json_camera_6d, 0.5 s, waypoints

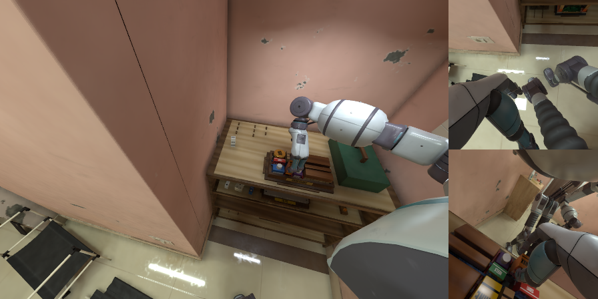R 315 66 738, -2 67 74, -20 72 -66, 31, tips 21 32 153, 34 84 154, 9 84 154. L -126 646 500, 32 95 0, 25 -8 -96, 119, tips 21 14 152, 30 -130 154, 6 -130 154. Base. Camera 1476, 0 -66 -75
{"right": {"position": [0.315, 0.066, 0.738], "rotation": [0.980, 0.160, -0.117, -0.197, 0.725, -0.660], "gripper": 0.031, "thumb": [0.021, 0.032, 0.153], "index": [0.034, 0.084, 0.154], "middle": [0.009, 0.084, 0.154]}, "left": {"position": [-0.126, 0.646, 0.500], "rotation": [0.913, -0.310, 0.265, 0.251, -0.084, -0.964], "gripper": 0.119, "thumb": [0.021, 0.014, 0.152], "index": [0.030, -0.130, 0.154], "middle": [0.006, -0.130, 0.154]}, "base": [0.000, 0.000, 0.000]}

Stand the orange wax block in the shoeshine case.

{"right": {"position": [0.315, 0.076, 0.749], "rotation": [0.980, 0.159, -0.119, -0.198, 0.726, -0.658], "gripper": 0.017, "thumb": [0.022, 0.044, 0.151], "index": [0.033, 0.079, 0.153], "middle": [0.009, 0.077, 0.152]}, "left": {"position": [-0.126, 0.646, 0.500], "rotation": [0.913, -0.310, 0.264, 0.251, -0.083, -0.964], "gripper": 0.119, "thumb": [0.021, 0.013, 0.152], "index": [0.030, -0.130, 0.154], "middle": [0.006, -0.130, 0.154]}, "base": [0.000, 0.000, 0.000]}
